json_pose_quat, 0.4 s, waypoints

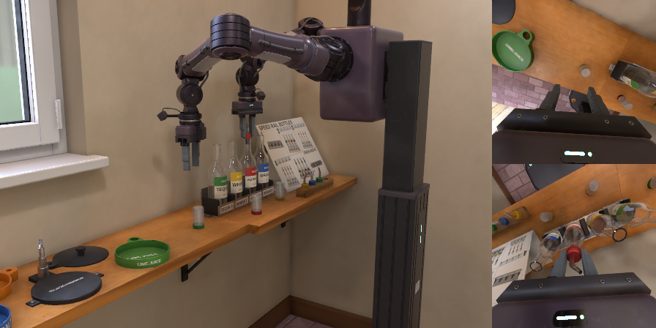R 479 -23 257, 0 0 -100, 31 95 0, 27. L 424 368 212, 0 0 -100, 26 -97 0, 54. Base. Camera -502 1476 496, 54 -82 -19, -84 -55 0
{"right": {"position": [0.479, -0.023, 0.257], "rotation": [0.001, 0.158, 0.987, -0.001], "gripper": 0.027}, "left": {"position": [0.424, 0.368, 0.212], "rotation": [0.002, 0.991, 0.132, 0.000], "gripper": 0.054}, "base": [0.000, 0.000, 0.000]}

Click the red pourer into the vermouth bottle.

{"right": {"position": [0.480, -0.023, 0.257], "gripper": 0.042}}
